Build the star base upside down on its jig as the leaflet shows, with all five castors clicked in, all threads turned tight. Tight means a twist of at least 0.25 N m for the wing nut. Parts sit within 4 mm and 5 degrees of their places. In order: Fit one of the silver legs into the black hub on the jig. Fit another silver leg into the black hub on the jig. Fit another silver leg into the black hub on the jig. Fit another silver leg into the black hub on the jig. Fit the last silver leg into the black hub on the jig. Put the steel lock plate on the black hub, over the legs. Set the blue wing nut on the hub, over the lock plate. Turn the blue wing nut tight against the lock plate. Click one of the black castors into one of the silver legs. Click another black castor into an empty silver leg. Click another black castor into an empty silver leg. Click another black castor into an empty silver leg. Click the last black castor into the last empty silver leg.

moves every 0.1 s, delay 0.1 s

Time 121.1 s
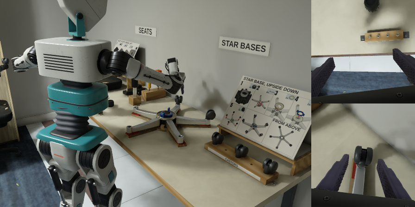C521 R538638669520586547593498463062e524592563 L379634667513592538563521426128e297584633

R477495453493501501500
R479497458494500501500
R483497466495500501500
R486498474
R492500486
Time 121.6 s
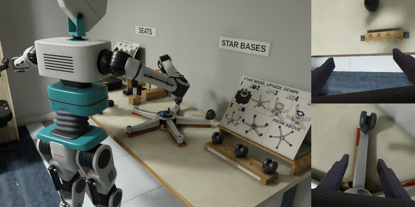C521 R528634645521590538593493463062e529591549 L379634667513592538563521426128e297584633

R498502496499500500500
hold
R500500501
hold
B499500506
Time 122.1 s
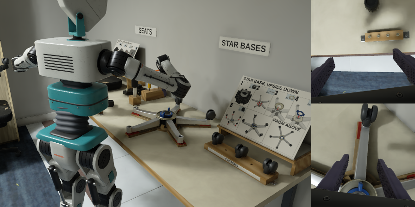C521 R526634641521591536593493463062e530591546 L379634667513592538563522426128e297584633

B497500516
B495500528
L499500500 B494500539
R499500501 L499500500 B492500549
R499500501 B491499558
